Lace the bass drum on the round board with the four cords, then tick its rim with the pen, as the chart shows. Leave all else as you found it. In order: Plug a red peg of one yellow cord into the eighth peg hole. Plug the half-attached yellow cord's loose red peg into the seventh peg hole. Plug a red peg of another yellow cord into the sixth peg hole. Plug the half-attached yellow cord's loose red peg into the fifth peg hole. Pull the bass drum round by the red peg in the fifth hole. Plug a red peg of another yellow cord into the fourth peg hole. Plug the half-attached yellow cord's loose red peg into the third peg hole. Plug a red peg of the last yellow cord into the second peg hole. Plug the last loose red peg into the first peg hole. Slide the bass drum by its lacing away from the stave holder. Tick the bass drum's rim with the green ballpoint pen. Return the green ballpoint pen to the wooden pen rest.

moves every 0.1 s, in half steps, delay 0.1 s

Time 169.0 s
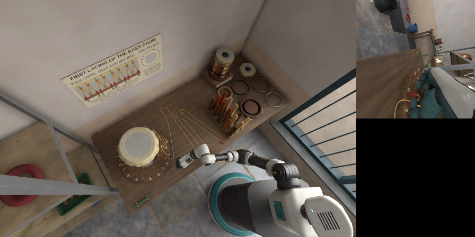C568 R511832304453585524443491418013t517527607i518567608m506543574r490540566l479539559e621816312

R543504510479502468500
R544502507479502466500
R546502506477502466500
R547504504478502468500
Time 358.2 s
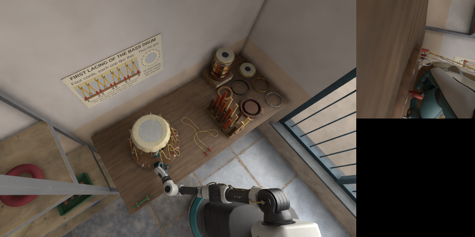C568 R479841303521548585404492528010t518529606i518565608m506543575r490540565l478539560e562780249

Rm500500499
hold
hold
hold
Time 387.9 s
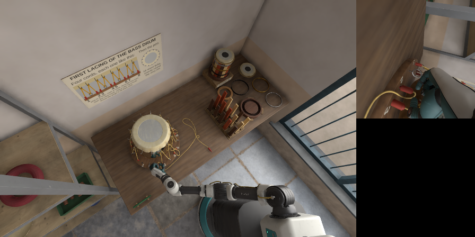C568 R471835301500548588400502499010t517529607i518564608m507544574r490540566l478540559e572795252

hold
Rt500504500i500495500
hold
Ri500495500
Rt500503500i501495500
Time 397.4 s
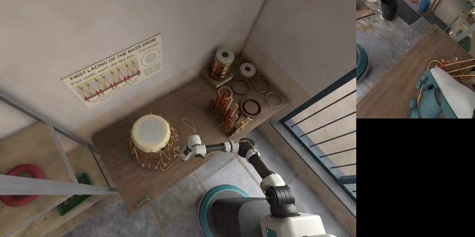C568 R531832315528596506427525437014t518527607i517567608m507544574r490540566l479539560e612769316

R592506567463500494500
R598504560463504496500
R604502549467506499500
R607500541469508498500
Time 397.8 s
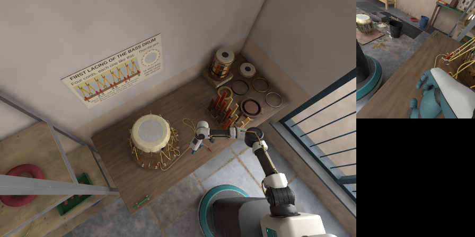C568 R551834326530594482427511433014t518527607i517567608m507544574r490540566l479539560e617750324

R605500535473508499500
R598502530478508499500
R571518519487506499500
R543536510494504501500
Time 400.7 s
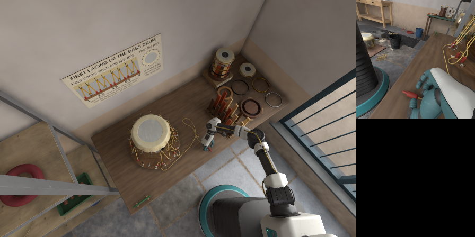C568 R569848330528589464422500438014t518527607i517567608m507544574r490540566l479539560e621760321

R500508496
R500508496
R500508496
R501506497
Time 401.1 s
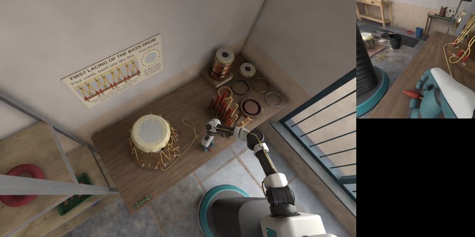C568 R569851329528589464422500438014t518527607i517567608m507544574r490540566l479539560e621764320

R501506497
R501506497
R501504497
R501502497
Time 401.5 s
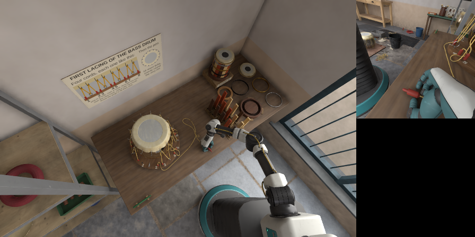C568 R569852329528589464422500438014t518527606i517567608m507544574r490540566l479539560e620766319

Rt499500500
hold
hold
Rt499505500i500496500
hold
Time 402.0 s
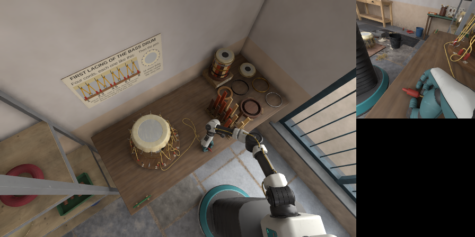C568 R568853329528589464422500438013t518527606i518567607m507544574r490540566l479539560e620766319

hold
Ri500496501
Ri500496501
Rt499502501i500496501
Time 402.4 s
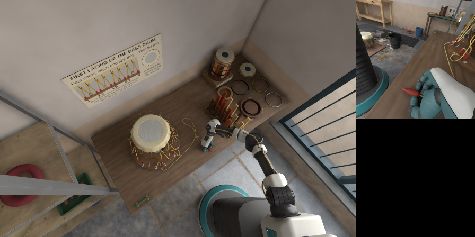C568 R568852329528589464422500438006t518532606i518562607m507544574r490540566l479539560e620766319

Rt499502500i500495500
R503502497502502499500t500503500i501495500
Rt499502500i500500501
Rt500502499i501498499m500500499r500500499l500500499
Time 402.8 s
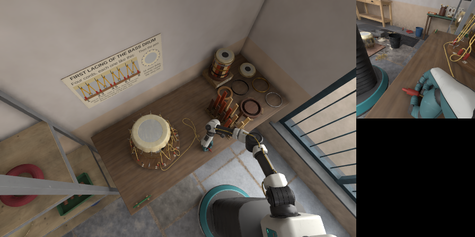C568 R568852329528589465421500438003t518533606i519559608m507544574r490540566l479539560e620766319

R505502496500500500500t500505497i501495497m500500497r500500497l500500497
Rt500508496i501492496l501500497
R503500497m500500497r500500497
Rt500508497i501492497m500500497r500500497l501501498
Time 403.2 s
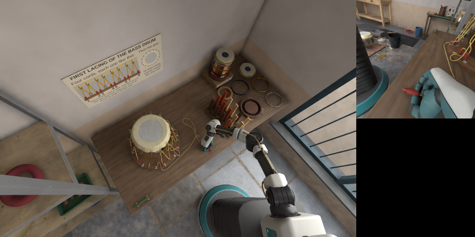C568 R568853329528589465421500438002t518534605i519558606m507544571r490540563l479539557e620766319

Rm500500497l501500498
Rm500500497r500500497l500500498
Rm500500497r500500497l500500498
hold
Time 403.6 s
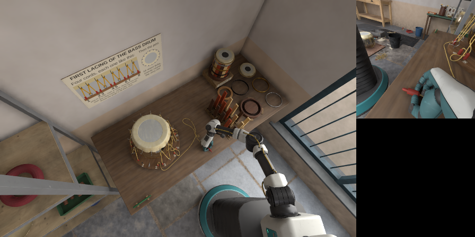C568 R568853329528589465421500438002t518534605i519558607m507544568r490540560l479540554e620766319

Rm500500497r500501497l500501498
hold
Rm500500497l500501498
R503496497
R503490497m500501498r499501499l500501499
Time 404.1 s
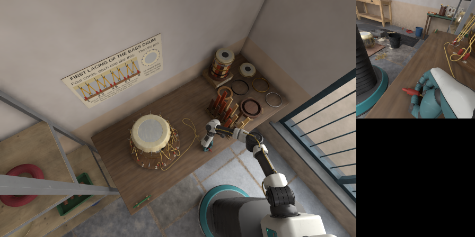C568 R568853329528589465421500438002t518535605i518558607m507544564r490541557l478541552e621765319

R503478497
R501466497t501505498i501494498r500502499
R502452499t501503499i501497499
R501446497r500501500
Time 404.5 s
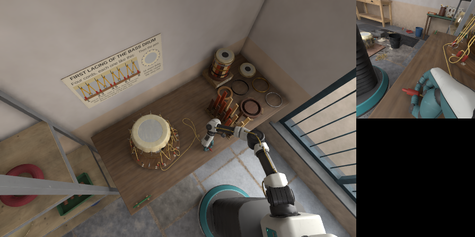C568 R569847329528589465421500438002t518534606i518558608m507545563r490543556l478542551e622758322

R501454497m500500501
R500466496i500496498
hold
hold
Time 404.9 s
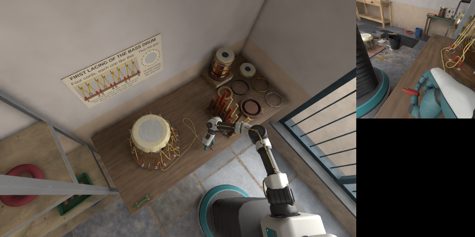C568 R568841329528589465421500438003t518534606i518558608m507545563r490543556l478542551e620748325

hold
R498494496
R483488490501504497500
R462482484506508493500
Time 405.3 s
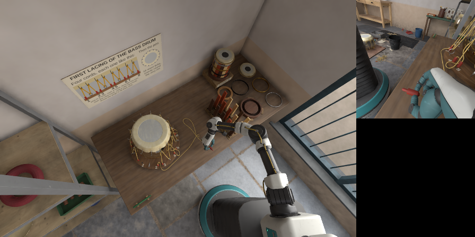C568 R567840329528589464421501439003t518534606i518558608m507545564r490543556l478542551e620748325

R434472474509512490500
R413462466512516488500
R405456463515520489500
R405452461516522491500
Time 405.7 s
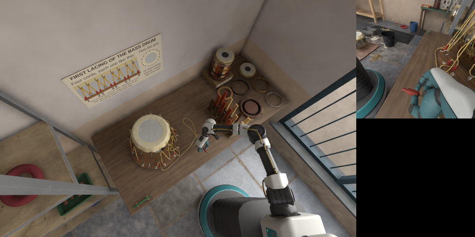C568 R551834323532589468415512448003t518534606i518558608m507545564r490543556l478542551e617747325

R409450456517524495500t501505498i501495497
R412446453518526497500i501494497m500500499
R418440451521530498500t501507497i502493496
R426438449519532498500t501508496i502492496
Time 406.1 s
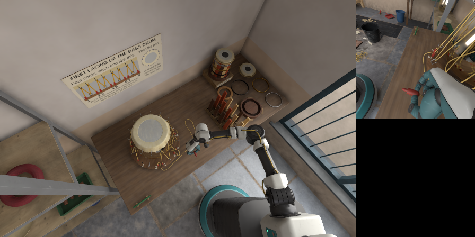C568 R533824315530592474408521466003t518534606i519558607m507545563r490543556l478542551e615749325

R435434450519532503500t501509496
R444436450518532505500t500507497i500493497
R457446462516526506500t500506497i500494497
R470460471511520506500t500505498i500495497
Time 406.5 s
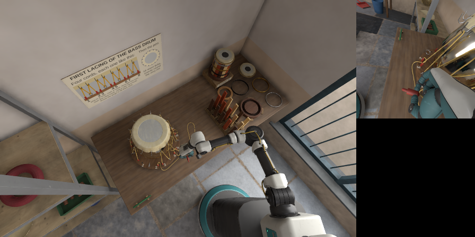C568 R521812305523595480403521489002t518534606i518558608m507545563r490543556l478542551e614753323

R486478487t501506497i501494496
R497490493501504502500t501503499i501497498
hold
Rm500500501
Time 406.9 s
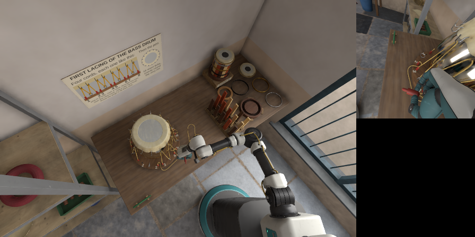C568 R519809304521596481402520494003t518534606i519558607m507545563r490543556l478542551e613754323

hold
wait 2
R502500499
hold
hold
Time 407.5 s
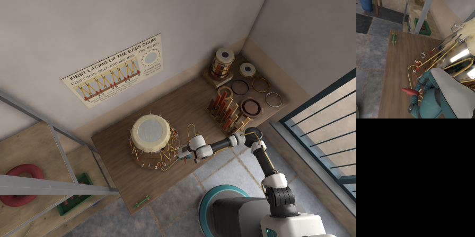C568 R519810304521596481402520494003t518534606i519558607m507545564r490543556l478542551e613754323

hold
B501501499
B503504496
B507509492
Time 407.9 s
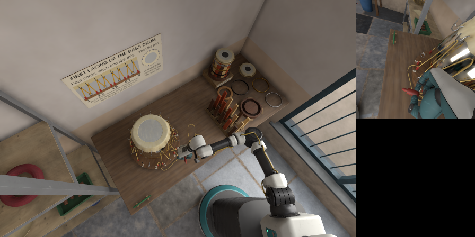C568 R519810304520596481402520494003t518534606i519558607m507545564r490543556l478542551e614754323

B511514488
B515519483
B519523478
B524527474
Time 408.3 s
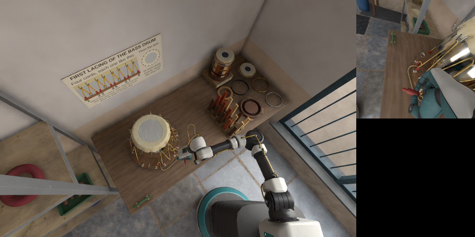C568 R519810301519596480402520499003t518534606i519558607m507545564r490543556l478542551e614754316

B527531471
B530536467
B533539463
B537542460
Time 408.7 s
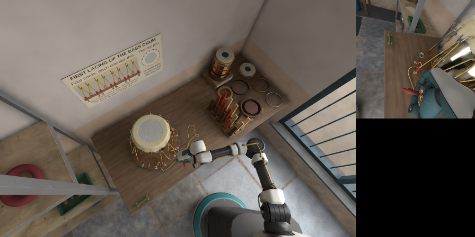C568 R517810297518596479402520508003t518534606i519558607m507545564r490543556l478542551e613754302

B540546457
B542549454
R497498497 B544551452
B546552450
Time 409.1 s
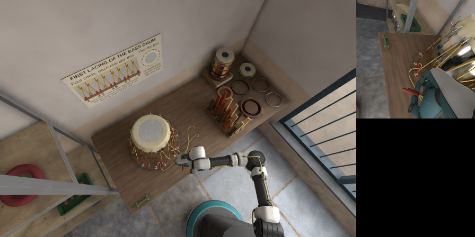C568 R514810290515596477404520520003t518534606i519558607m507545564r490543556l478542551e610754283

B549554448
B551556445
B550557445
B551558445
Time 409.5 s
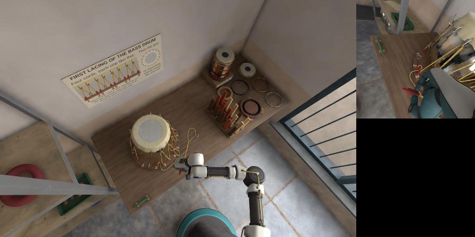C568 R510810284511596474408520535003t518534606i519558607m507545564r490543556l478542551e604754262

B551558445
B552558444
B552558444
B551557445
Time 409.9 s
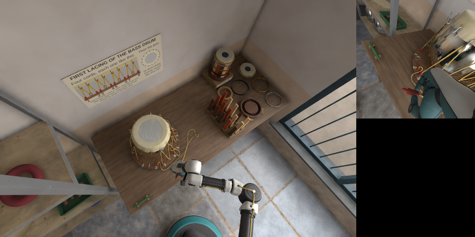C568 R505810278506596473415519549003t518534606i519558607m507545564r490543556l478542551e594754241

B550556446
B547554449
B546553450
B544550452
